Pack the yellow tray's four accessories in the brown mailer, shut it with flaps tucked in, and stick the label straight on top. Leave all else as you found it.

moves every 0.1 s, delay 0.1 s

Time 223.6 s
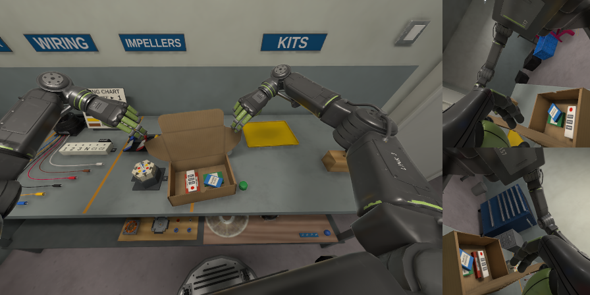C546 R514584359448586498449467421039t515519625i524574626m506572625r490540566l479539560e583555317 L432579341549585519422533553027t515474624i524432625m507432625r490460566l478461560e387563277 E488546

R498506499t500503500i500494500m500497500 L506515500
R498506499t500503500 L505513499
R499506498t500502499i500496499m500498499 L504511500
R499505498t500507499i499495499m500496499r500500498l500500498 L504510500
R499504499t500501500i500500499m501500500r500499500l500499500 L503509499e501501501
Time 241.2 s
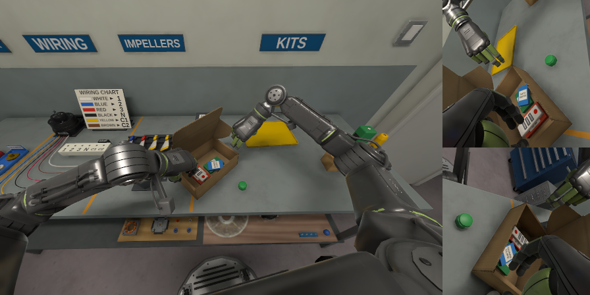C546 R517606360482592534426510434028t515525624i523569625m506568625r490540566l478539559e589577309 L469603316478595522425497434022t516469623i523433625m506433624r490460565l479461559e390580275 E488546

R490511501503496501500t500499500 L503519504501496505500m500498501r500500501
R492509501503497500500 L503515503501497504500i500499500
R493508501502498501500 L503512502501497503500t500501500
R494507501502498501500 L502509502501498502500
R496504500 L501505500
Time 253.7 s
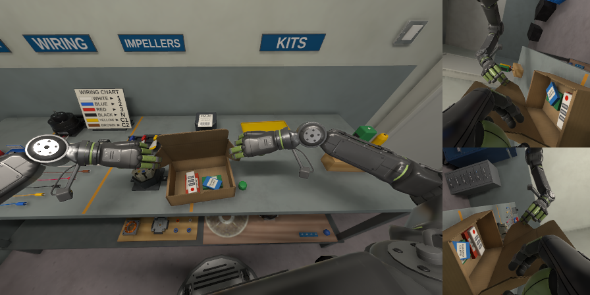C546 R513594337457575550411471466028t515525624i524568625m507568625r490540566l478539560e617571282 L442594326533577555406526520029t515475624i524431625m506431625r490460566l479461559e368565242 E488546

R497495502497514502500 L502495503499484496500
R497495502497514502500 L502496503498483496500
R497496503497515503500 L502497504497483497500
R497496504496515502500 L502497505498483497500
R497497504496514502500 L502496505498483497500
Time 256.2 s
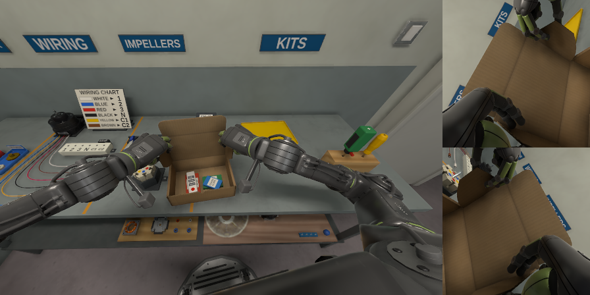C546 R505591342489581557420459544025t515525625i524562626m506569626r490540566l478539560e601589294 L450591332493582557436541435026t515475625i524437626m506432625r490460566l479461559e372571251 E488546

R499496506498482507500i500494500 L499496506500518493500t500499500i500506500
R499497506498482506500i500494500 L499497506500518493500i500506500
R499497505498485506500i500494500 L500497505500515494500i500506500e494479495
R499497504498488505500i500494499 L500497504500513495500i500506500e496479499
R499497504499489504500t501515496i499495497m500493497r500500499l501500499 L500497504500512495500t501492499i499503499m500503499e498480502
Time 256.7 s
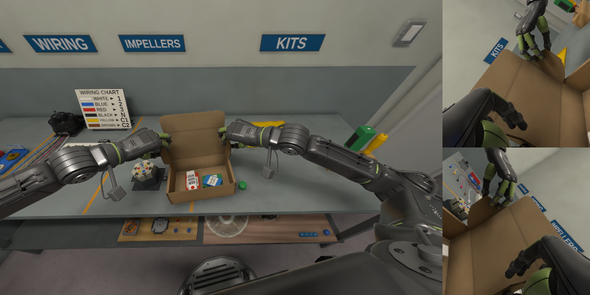C546 R504589345465581547415451521020t515525625i524553626m506569626r490540566l478539560e610579290 L450590335519581555425548455022t514476625i524446626m506432625r490460566l479461559e368561246 E488546

R500497503499489504500t503528491i497490495m500487495r500500497l501500497 L500498503500510496500t502478494i498508496m500509497r500500497l500500498e499489502
R500498501498490504500t504536485i496488493m500483493 L499498502500509497500t504467488i497512493m500515494
R500498500499491504500t503526488i498491495m500489495r500500497l501500497 L500498500500510497500t504469486i497512493m500514494r500500497l501500497
R500498500499490504500t502516494i498489496m500496499r500500497l501500497e498506500 L501498500501511496500t503480491i497511495m500508497r500500497
R501499500498487504500t503515494i499487495m499496499r500500497 L500499499500513495500t503483493r500500497l501499498
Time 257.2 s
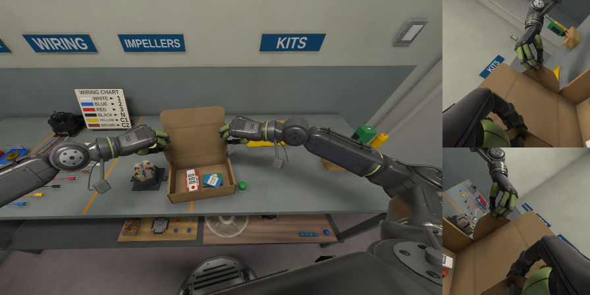C546 R503588346452579538416446506000t515539622i523550624m506558622r490540562l479539556e611576290 L450589337534579551421554469000t515461621i523450623m506441622r490460563l479461556e368562247 E488546

R501500500498483506500r500500497l500500498 L500499499500516494500t503480492i497514494m499508498r500500497l500500498
R501499501498482507500t503515494i498488494r500500497l500500498 L499499500500518493500t503483493i497513494m499505498r500500497l500500498
R500499500498482507500t503519492i497487493l500500498 L499499501500518493500t504479491i497515493m500506498l500500498
R500499499498483506500t503522490i496485492m500495498r500501497l500501498 L500498500500517493500t505476489i499518491m500507497r500499497l500499498
R499499498499486505500t503525488i495482490m500494497 L501498499501514494500m500506497l500499498
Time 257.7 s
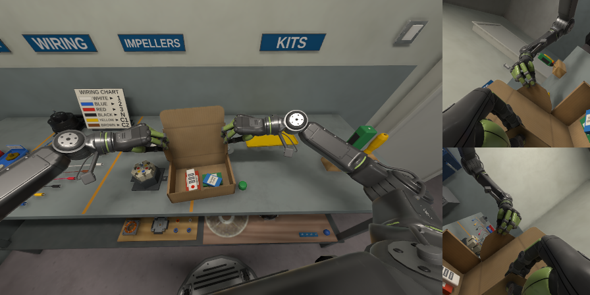C546 R504588346435574518424437484001t516538622i524551625m505557622r491540558l479539553e604585292 L450589337557574537422563493000t516462622i524449625m506444622r490460559l479460553e373573252 E488546

R499499498499491503500 L502499498501509496500r500499498l500499498
R498499496500496502500t503524489m500495498r499501499l500501499 L503499497r500499498
R498500492503498502500i494480490 L504500493502501500500
R499502487506499502500 L505502489505501501500
R500506482509499502500r500502499l500501499 L506505484509501501500i496520490m500504498r499498499l500499500
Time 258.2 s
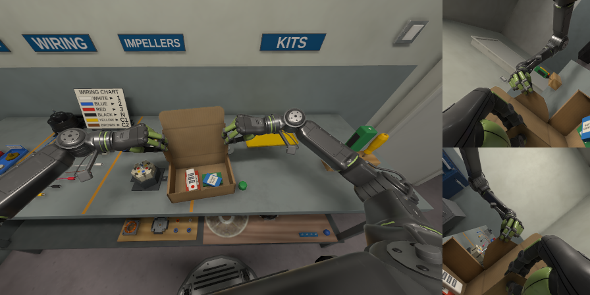C546 R504588345432571515427435477001t516539622i524552625m506556622r490541557l478541551e602587293 L450589335560572535423564500000t515462622i523448625m506444622r490458556l478459551e374575253 E488546

R501509478512499502500 L506509479513501501500
R502512475514498503500i495478488m500496498 L506512476515501502500
R502514474516498504500 L506514475516502502500
R502516475517499504500 L506517476517502502500
R501518477516499503500 L506519478517501502500t503477489i495521489
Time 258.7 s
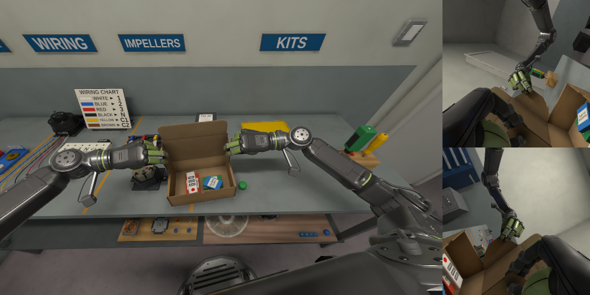C546 R506595334429561535430442459000t516539622i523552625m506556622r490543556l478542550e610591279 L451595325557562554420558518000t515461622i523448625m506444622r490457556l478458551e371580239 E488546

R501518480514498503500 L506519481515501502500
R500515484512498502500e502509482 L505516485512502501500
R499509490507498501500 L504510491
L504505496502502500500
hold
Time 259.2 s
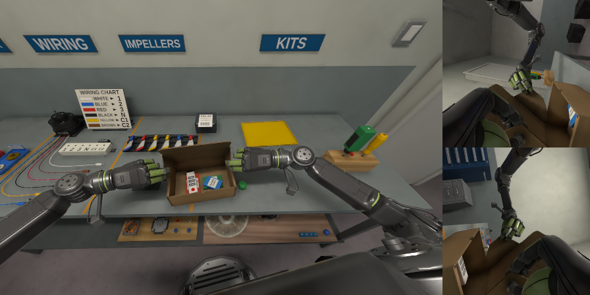C546 R507601329428553545431448450000t515539622i524552625m506556622r490543556l478542550e612594272 L452601320555553565419552527000t515461621i524449625m506444622r490457556l478458551e371583232 E488546

L503501499
L503501499
R497499498t505523490i494478488m500496499 L505500500
R495498499498498501500 L508500501498502499500t504478490i494521488
R495498498 L509500501
R495500497 L508501500500502500500
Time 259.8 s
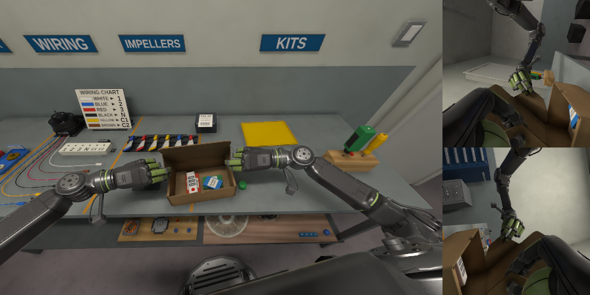C546 R506601330428553544431447450000t515538622i524552625m506556622r490543556l478542550e611595272 L453601321556553564419553527001t515462621i524448625m506444622r490457556l478458551e371583233 E488546

R496503495502498500500 L507504498502502500500
R497506493504498501500i494479489m499497499 L507507495504502500500t505477490m500503499
R498510491506497502500 L507511493506503501500
R498514489508497502500t505523490i494477487 L507515491508503501500
R499517489510497502500 L506518490510503501500e510521489
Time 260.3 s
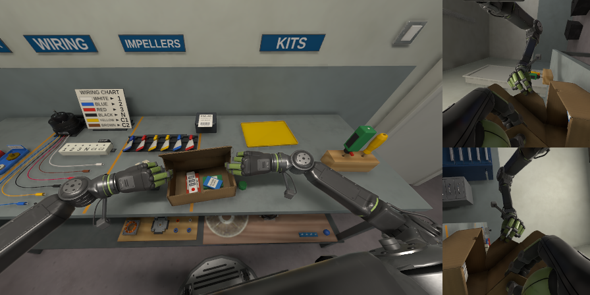C546 R506604328427548549431451447001t515538622i524552625m505556622r490543556l478542550e611597269 L454604319554549568418549530001t515462621i523447625m506444622r490457556l478458551e372585231 E488546

R499518490511497502500 L506518491511503502500t505478491i494523488e514526487
R499517491510497502500 L505519492511503502500t506478491i494524487e515526488
R499516492509497502500 L505518493510503502500e515524489
R499514493508497502500i494476486 L504516495508503501500e514521492
R499512495507498501500 L504513496506503501500e512516495
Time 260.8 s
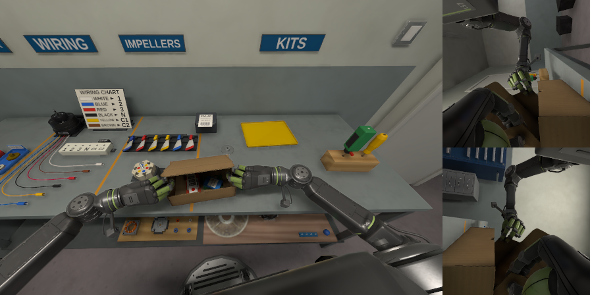C546 R507613325426535558433461437000t514539622i523552625m505556622r490543556l478542550e608605258 L454612316553535578417538539000t514461621i524448625m506444622r490457556l478458551e379598222 E488546

R499509496505498501500 L504511497504503501500e511513497
R499506496503497501500 L504508498503503501500e509511499
R498504497 L503505498e505507501
Rt508522491 Lt508479491i494524486m500502499
L504502499
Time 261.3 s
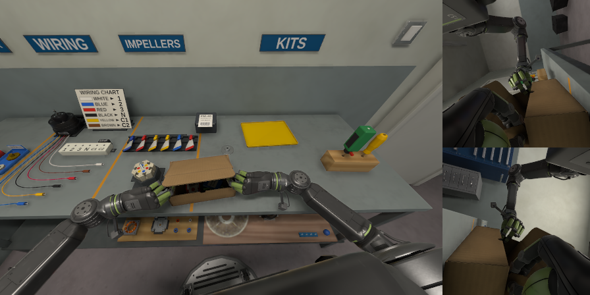C546 R508615325426530560433464435000t514539622i524551625m505556622r490543556l478542550e606607255 L454615315553531579416535542000t514461621i523449625m506444622r490457556l478458551e382602220 E488546

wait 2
R499500498t508519493i494479489m500499500 L502500499t507484494i496518491
R501500499t508514496i495482491m501501501 L500500498t502494499i499506498m500501500e503503501
R502500499t508510497i496484492m501503501 L499499498t500501500i500499500m500499500e504504499
R502500499t507507498i496486494m501503501 L500498497t500503500i500497500m500497500e503503499
R500500499499498499500t507506499i498487495 L500497497t500505500i500496500m500495500e501501499
